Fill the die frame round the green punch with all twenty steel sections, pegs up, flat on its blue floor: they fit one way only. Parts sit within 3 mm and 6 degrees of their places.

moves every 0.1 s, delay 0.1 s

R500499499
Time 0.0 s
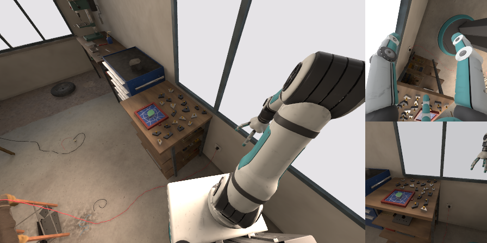C552 R607677363500600500401500484158t500410647i585472647m553573647r447573647l415472647e567542304

B499502498
B498506493
B495511486
B493517478
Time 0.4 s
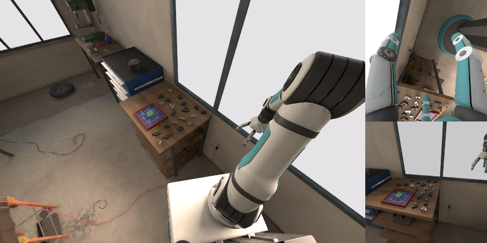C552 R607677363500600500401500484158t500410647i585472647m553573647r447573647l415472647e566542304

B491523471
B489529464
B487534458
B485538452
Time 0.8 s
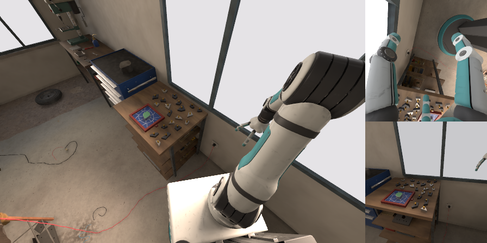C552 R607677363500600500401500485158t500410647i585472647m553573647r447573647l415472647e567542305

B484542447
B483546442
B482549438
B481552434
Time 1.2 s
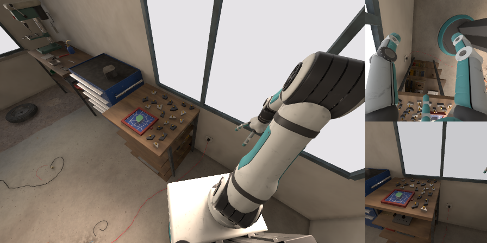C552 R607677363500600500401500485158t500410647i585472647m553573647r447573647l415472647e567542306

B480555431
B480557429
B480557429
B480557428
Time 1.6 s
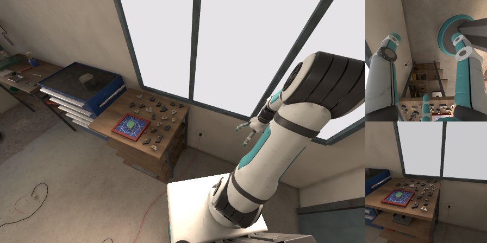C552 R607677364500600500401500485158t500410647i585472647m553573647r447573647l415472647e568542307

B479557428
B479557429
B480555431
B481553434
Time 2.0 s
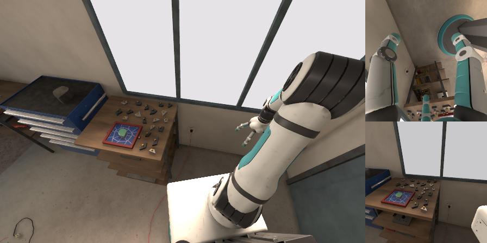C552 R607677364500600500401500485158t500410647i585472647m553573647r447573647l415472647e568542307

B482550437
B483547441
B484543446
B485539451
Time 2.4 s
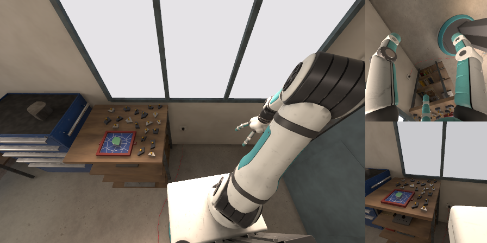C552 R607676364500600500401500485158t500410647i585472647m553573647r447573647l415472647e568542306

B487534456
B488529462
B490524469
B493519477
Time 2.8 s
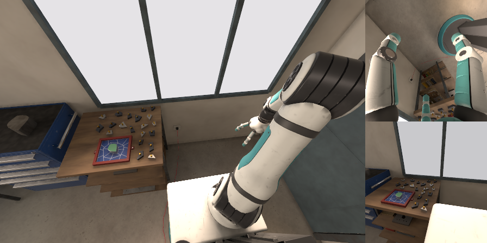C552 R607676363500600500401500485158t500410647i585472647m553573647r447573647l415472647e568542305

B495513484
B497507491
B499504497
B501507500
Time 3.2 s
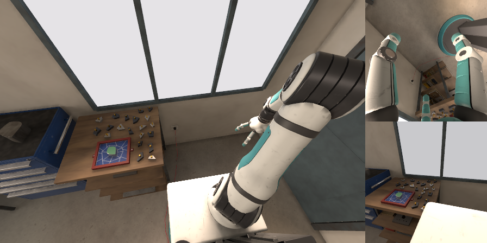C552 R607676363500600500401500485158t500410647i585472647m553573647r447573647l415472647e567542304

B502515500
B503524500
B504532500
B505540500
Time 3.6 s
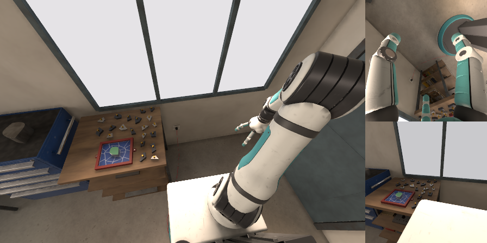C552 R606677363500600500401500485158t500410647i585472647m553573647r447573647l415472647e567542304

B506547500
B507553500
B508558499
B508562499
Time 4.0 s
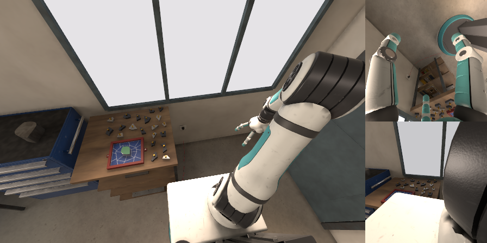C552 R607677363500600500401500484158t500410647i585472647m553573647r447573647l415472647e569542304

B508566500
B509568500
B509569499
B509570499
